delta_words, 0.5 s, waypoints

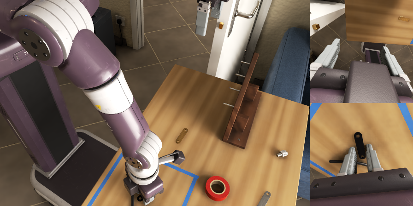R -22 690 287, 0 100 0, 56 0 -83, 25. L 156 432 687, 0 100 0, -53 0 -85, 94. Base. Camera 702, 0 75 66, 100 -1 0

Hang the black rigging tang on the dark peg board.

R down 3 tipaway 0 close 25 L right 0 B500500500
